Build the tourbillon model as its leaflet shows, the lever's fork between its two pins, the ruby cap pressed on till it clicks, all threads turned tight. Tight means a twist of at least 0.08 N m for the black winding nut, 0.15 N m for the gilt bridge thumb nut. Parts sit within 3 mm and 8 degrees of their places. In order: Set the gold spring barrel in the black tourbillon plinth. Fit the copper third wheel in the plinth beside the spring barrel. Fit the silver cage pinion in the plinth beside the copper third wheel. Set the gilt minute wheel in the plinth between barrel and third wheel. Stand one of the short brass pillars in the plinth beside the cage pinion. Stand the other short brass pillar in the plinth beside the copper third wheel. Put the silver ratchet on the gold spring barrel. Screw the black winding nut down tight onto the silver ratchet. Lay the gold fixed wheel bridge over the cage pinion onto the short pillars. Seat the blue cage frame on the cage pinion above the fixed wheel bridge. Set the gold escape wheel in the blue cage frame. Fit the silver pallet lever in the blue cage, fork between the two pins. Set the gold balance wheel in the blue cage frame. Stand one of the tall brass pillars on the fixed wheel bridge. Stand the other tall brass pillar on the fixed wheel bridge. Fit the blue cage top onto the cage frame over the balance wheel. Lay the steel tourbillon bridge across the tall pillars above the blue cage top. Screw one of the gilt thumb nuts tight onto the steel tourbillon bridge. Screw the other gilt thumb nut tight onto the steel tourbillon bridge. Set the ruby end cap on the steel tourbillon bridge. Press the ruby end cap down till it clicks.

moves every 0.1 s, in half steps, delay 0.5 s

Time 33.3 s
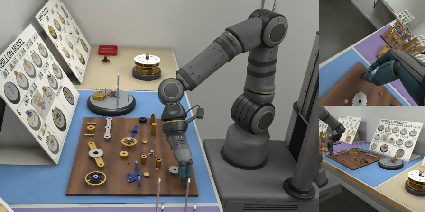C528 R526648430509600502515500401000t513531604i513550605m506537559e577566487

R499498502
R499486502
R499472502
R496446503500506500500
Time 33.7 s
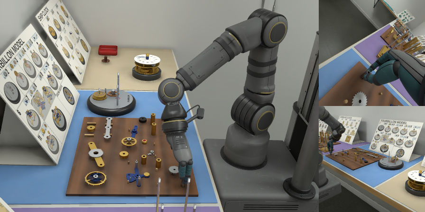C528 R526648430509600502515500401001t512530605i513550606m506537557e577566487

R490422506500514500500
R468400515500524500500
R441388528500532500500
R408398547498536499500
